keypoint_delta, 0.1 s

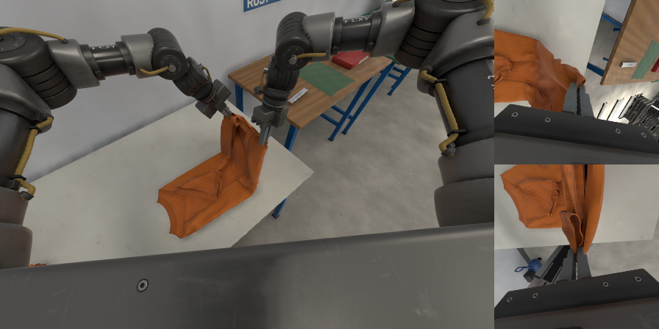R 54 448 373, -16 95 -26, 73 29 62, 5. L -74 450 510, 38 87 32, 66 -50 56, 3. Base. Head -5 58. Camera 732, 0 85 53, 100 0 0

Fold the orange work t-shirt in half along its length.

R524500496501502506495499499 L527500504501503494506498500 B500500521
